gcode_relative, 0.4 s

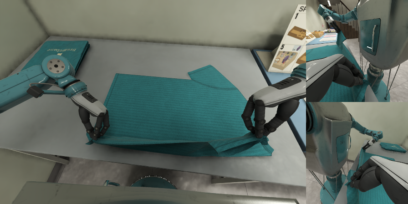R 290 -249 194, -56 3 -83, 13 99 -5, 0, tips 14 35 125, 22 48 125, 4 49 125. L 292 198 96, -64 4 -77, 7 100 0, 0, tips 12 -38 125, 22 -50 126, 4 -53 127. Base. Head 3 56. Camera 162 4 493, 56 3 -83, 5 -100 0

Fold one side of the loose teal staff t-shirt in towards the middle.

T1 G91 G1 X-37.5 Y0.0 Z6.6 A0.2 B3.2 C-0.1 S0.0
T2 G91 G1 X-15.7 Y0.2 Z2.7 A0.0 B-0.5 C0.0 S0.0
